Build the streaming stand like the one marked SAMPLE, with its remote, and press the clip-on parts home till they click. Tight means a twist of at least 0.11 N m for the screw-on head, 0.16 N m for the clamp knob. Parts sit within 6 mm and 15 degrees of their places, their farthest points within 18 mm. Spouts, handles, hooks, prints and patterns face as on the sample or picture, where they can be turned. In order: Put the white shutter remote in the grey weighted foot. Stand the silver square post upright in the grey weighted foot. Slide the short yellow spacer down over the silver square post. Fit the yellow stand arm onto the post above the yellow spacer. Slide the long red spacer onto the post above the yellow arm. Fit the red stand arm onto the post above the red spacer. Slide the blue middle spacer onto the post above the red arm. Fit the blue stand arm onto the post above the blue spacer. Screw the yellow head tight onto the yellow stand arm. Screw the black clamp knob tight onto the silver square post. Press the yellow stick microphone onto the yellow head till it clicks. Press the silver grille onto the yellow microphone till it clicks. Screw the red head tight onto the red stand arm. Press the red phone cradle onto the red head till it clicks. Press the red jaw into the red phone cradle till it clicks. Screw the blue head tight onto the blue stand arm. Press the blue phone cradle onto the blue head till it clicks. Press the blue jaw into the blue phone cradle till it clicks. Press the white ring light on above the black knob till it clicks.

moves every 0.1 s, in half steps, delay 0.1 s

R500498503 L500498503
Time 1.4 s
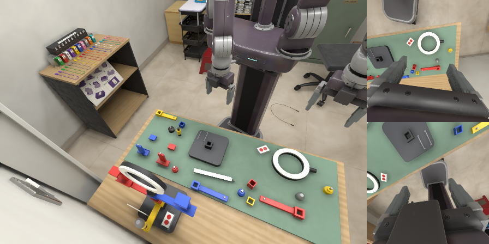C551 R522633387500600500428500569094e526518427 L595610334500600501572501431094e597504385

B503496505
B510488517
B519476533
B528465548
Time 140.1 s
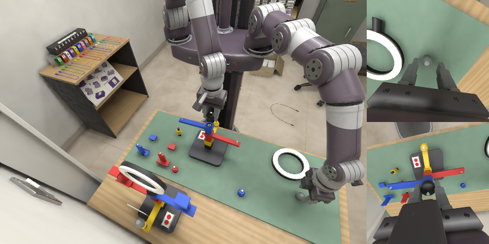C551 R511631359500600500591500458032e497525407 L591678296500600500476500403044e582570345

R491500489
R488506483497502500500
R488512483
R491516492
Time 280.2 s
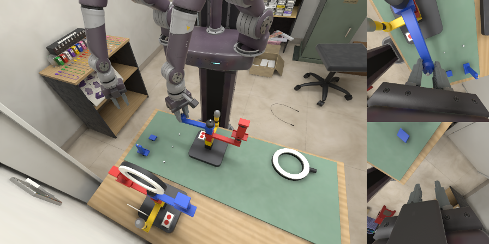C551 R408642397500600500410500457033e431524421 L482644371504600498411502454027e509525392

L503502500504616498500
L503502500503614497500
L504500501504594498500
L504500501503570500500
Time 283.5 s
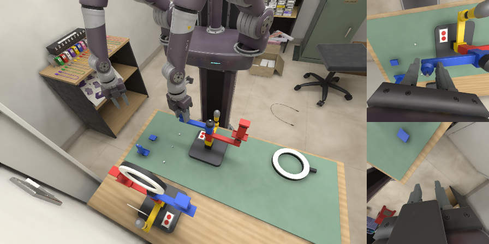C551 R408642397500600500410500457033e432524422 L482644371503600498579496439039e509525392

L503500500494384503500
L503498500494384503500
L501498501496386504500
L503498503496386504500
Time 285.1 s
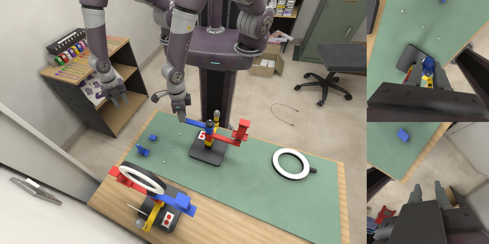C551 R408642397500600500410500457033e432524422 L482644371504600497513502599027e510526392

L503498503506616497500
L501498501506616497500
L503500500503618497500
L504500501503618497500
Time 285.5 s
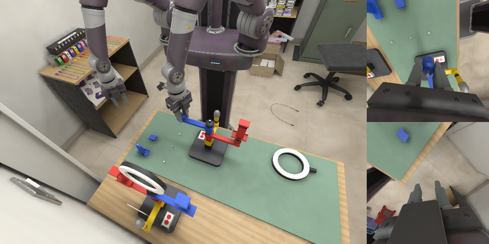C551 R408642397500600500410500457033e432524422 L482644371504600498582498558027e510526392

L503498503504616496500
L504498501504616496500
L504498501504616496500
L504498501504618496500
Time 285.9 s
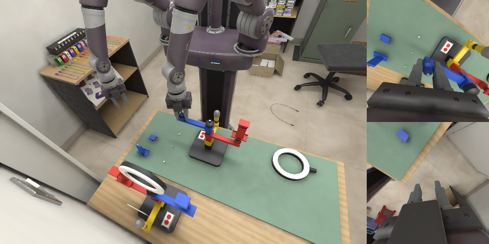C551 R408642397500600500410501457033e432524422 L482645371502600497597497478027e510526392

L504498501503618494500
L504498501503616494500
L504498501503616494500
L506498500503618494500
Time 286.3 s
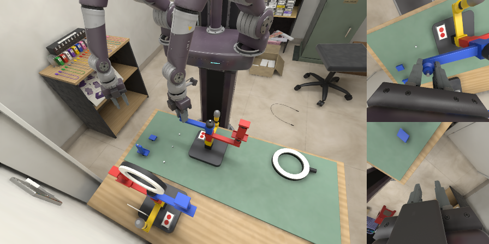C551 R408642397500600500410500457033e432524422 L482645371502600498549497413027e510526392

L504498498501618496500
L504498498501616496500
L504498501501616496500
L504500501504618496500
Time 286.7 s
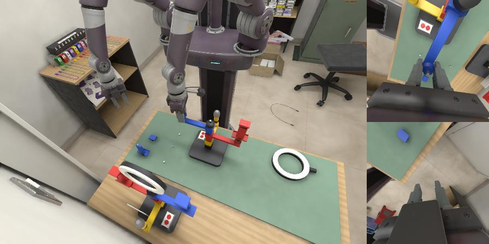C551 R408642397500600500410500457033e432524422 L482645371503600498467499405027e509526392

L504500501504618496500
L504498501504616496500
L504498501503616497500
L504498501503616497500
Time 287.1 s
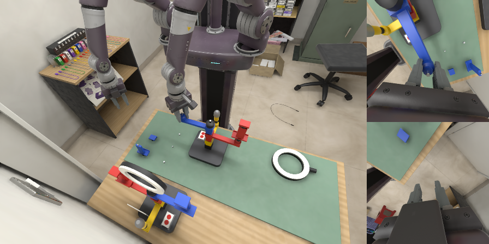C551 R408642397500600500410500457033e432524422 L482645371503600499408502461027e509526392

L504498501503616497500
L503498500501608496500
L503498500501592496500
L503498500501556496500
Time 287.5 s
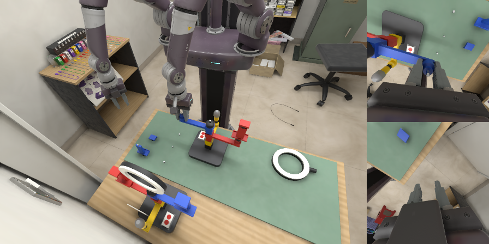C551 R408642397500600500410500457033e432524422 L482645371503600498408503540027e509526392

L504498501500522497500
hold
hold
hold
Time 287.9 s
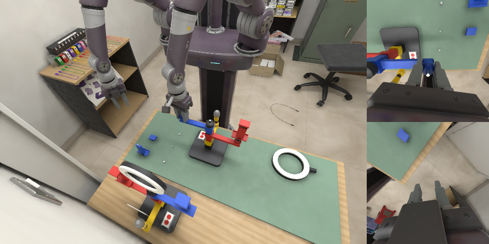C551 R408642397500600500410500457033e432524422 L482645371503600498421504562027e509526392

hold
L504496498
hold
L506496500
hold
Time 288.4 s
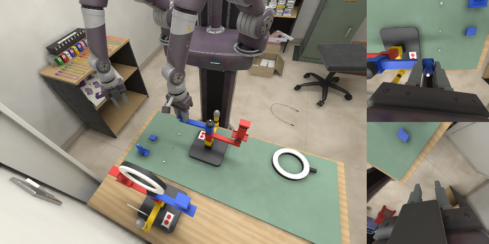C551 R408642397500600500410501457033e432524422 L482645371503600498421503562027e509526392

hold
L504498501499482499512
L504498501499458499500
L503498500497426500500
Re500502500 L503498500496402502500e493498496
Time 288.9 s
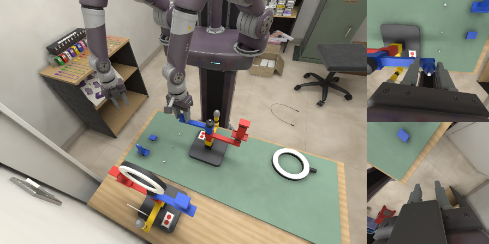C551 R408642397500600500410500457033e432524422 L482645371503600498414504550039e509526392

L503498500496390502500
L501498501496386504500
L503500503496384504500
L504498501497384503500
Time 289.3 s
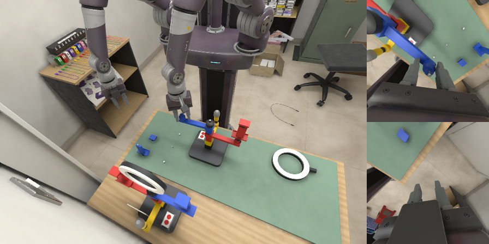C551 R408642397500600500410500457033e432524422 L482645370504600498402503478039e509525391

L503498500497386503500
L503498500494386503500
L501498501494384503500
L501498501497384503500
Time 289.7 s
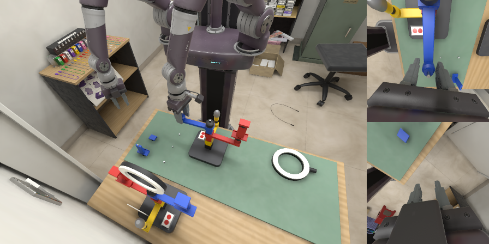C551 R408642397500600500410500457033e432524422 L483645370503600498450500413039e509525391

L501498501497386503500
L503498500496386504500
L504498501496386504500
L504500501496384504500
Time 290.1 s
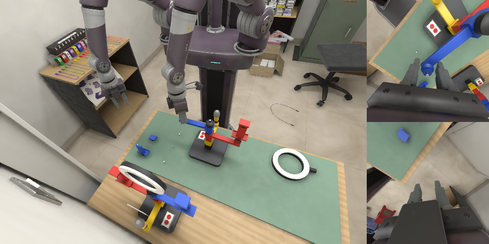C551 R408642397500600500410500457033e432524422 L482644370503600498530497405039e509525392

L503500503497384503500
L501498501497386503500
L501498501496386504500
L503498500494384503500
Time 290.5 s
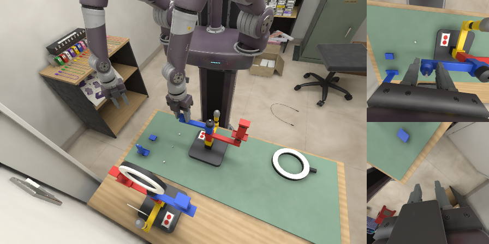C551 R408642397500600500410500457033e432524422 L483645371504600498590496457039e509526392

L503498500496384504500
L501498501496386504500
L501498501496386504500
L504498501497386503500
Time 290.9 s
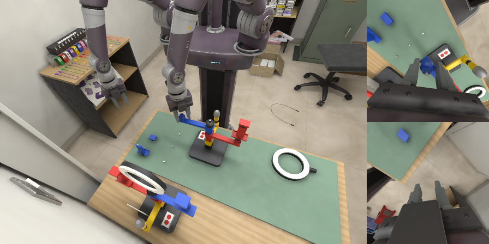C551 R408642397500600500410500457033e432524422 L482645370503600497593498537039e510526392

L504498501497384503500
L501498501496386504500
L501498501494386503500
L503498500494390503500
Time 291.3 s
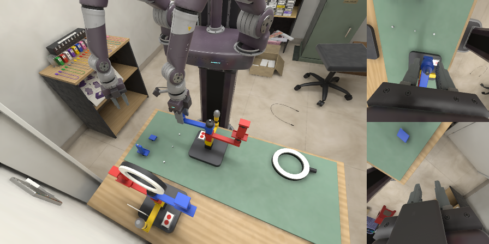C551 R408642397500600500410500457033e432524422 L482645371504600498536501593039e510526392

L504500501497412503500
L503500503499446501461
L501498501500506500500
L501498501501562499500
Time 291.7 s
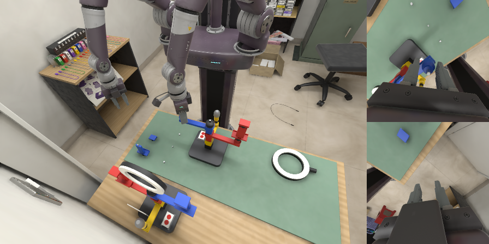C551 R408642397500600500410500457033e432524422 L483645371504600498477503597039e510526392

L503498500503598497500
L503498500503612497500
L501498501506616497500
L501498501506616497500
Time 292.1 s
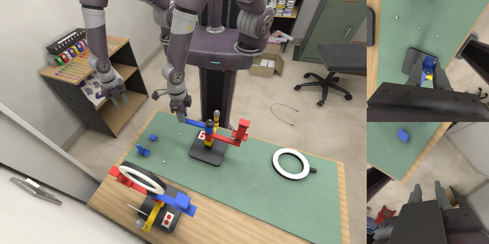C551 R408642397500600500410500457033e432524422 L483645370504600497532501595027e510526392

L504500501504616496500
L504500501503616497500
L503498503503618497500
L503498503506618497500
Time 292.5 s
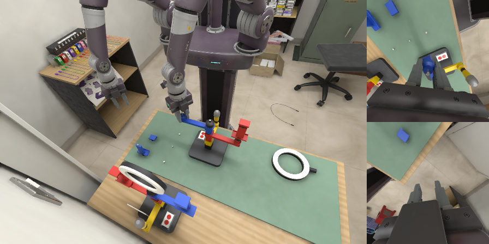C551 R408642397500600500410500457033e432524422 L482645370504600497592498540027e510526392

L504498501504616496500
L503500500504616496500
L504500501504616496500
L504500501504616496500
